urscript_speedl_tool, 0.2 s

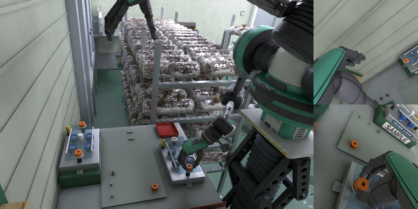R 175 635 640, 0 100 -1, -100 0 -4, 21, tips 16 27 125, 24 65 126, 6 62 125, -10 43 56, -22 42 51. L -57 114 577, 0 100 0, 98 0 22, 96, tips 15 12 123, 21 -106 124, 4 -106 125, -13 -107 122, -28 -104 102. Base. Camera 720, 3 48 87, 100 -6 0

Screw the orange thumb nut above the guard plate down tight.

speedl(in_tool([0.004, 0.001, 0.002, 0.01, -0.03, -2.08]), a=5) # right
rq_move(190) # right
set_thumb([0.001, -0.014, 0.002]) # right
set_index([0.001, 0.010, 0.002]) # right
set_middle([0.000, 0.005, 0.001]) # right
set_ring([0.000, 0.000, 0.000]) # right
set_little([0.000, 0.000, 0.000]) # right
speedl(in_tool([0.000, 0.000, 0.000, 0.00, 0.00, 0.00]), a=5) # left
rq_move(0) # left
set_thumb([0.000, 0.000, 0.000]) # left
set_index([0.000, 0.000, 0.000]) # left
set_middle([0.000, 0.000, 0.000]) # left
set_ring([0.000, 0.000, 0.000]) # left
set_little([0.000, 0.000, 0.000]) # left
set_base([0.000, 0.000, 0.00])
